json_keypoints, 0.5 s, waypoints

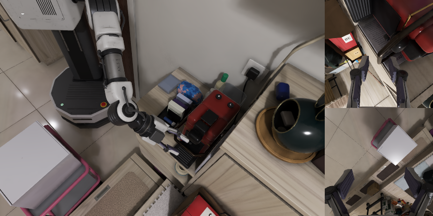R 564 -248 423, 0 0 -100, 0 100 0, 96. L 758 589 192, 22 78 -59, -59 59 56, 40. Camera 979 486 794, -51 8 -86, 4 100 6
{"right": {"points": [564.2, -247.6, 543.0, 563.9, -305.8, 423.1, 563.9, -189.8, 422.9]}, "left": {"points": [731.0, 495.1, 262.1, 740.2, 606.3, 208.6, 775.6, 570.7, 174.9]}}

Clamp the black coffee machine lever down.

{"right": {"points": [563.9, -247.5, 543.4, 563.8, -305.5, 423.4, 563.8, -189.5, 423.4]}, "left": {"points": [722.5, 464.3, 331.0, 731.4, 575.4, 277.2, 766.7, 539.8, 243.5]}}
